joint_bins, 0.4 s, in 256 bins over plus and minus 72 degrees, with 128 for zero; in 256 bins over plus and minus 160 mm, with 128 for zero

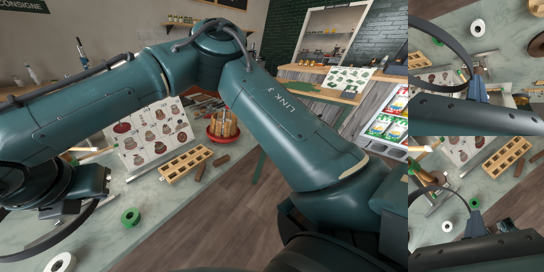R joints 120 -3 -100 102 95 -88 118, 380 65 248, 42 -16 -89, -28 -96 4, 0. L joints 132 68 -120 128 -92 69 44, 429 254 247, 43 -10 -90, 26 97 2, 0. Torso joints 402. Base. Camera 105 -45 528, 71 -42 -56, -51 -86 0

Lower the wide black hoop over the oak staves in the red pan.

128 128 128 128 128 128 128 0 128 128 128 128 128 128 128 0 128 132 113 128
